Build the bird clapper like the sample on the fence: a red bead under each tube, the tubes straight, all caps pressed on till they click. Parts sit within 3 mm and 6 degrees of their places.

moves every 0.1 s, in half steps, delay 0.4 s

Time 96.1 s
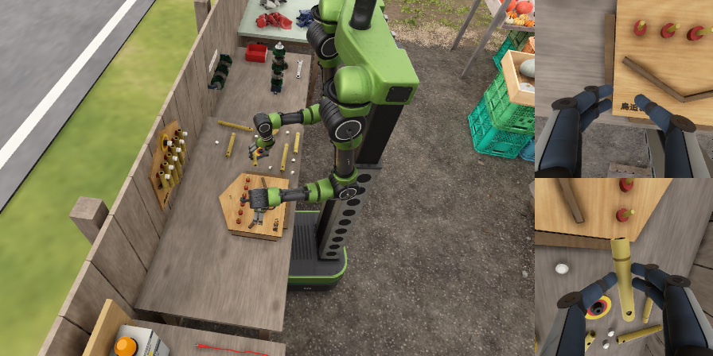C553 R498832537458591492411458484016t500484645i512517646m488517646e588769564 L504829447499600494515506599029t500523646i512477647m488477647e586770450

R518508431519398489500
R517514437531416488500
R513522452535444489500
R509526464533468491500
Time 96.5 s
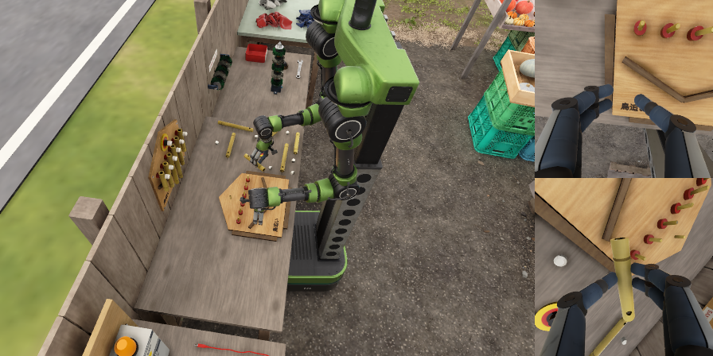C553 R501832527473591468441458431016t500484645i512517646m488517646e586769565 L504829447499600494515506599029t500523646i512477647m488477647e586770450

R505520481
R503510492512496498500
hold
hold
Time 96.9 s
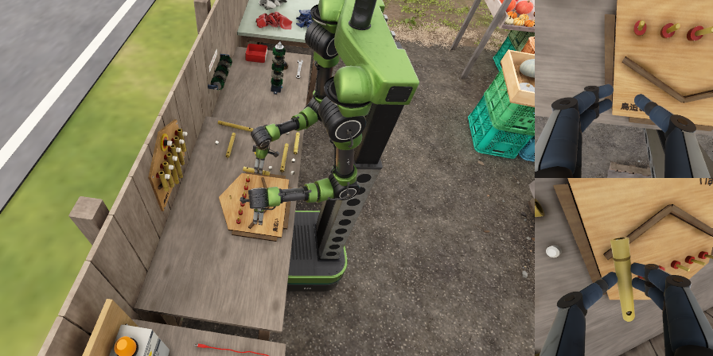C553 R504834517494596473481472406016t500484645i512517646m488517646e575771564 L504829447499600494515506599029t500523646i512477647m488477647e587770450

hold
hold
R502502500
R502504500500502500500
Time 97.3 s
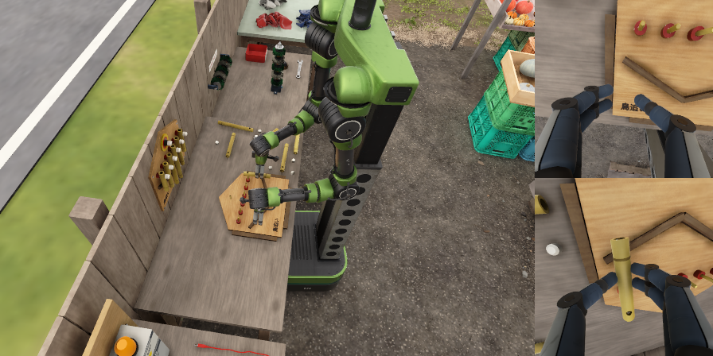C553 R505837514498598482486482403016t500484645i512517646m488517646e570772562 L504829447499600494515506599029t500523646i512477647m488477647e587770450

R502508502
R502510502
R502512502
R502514500
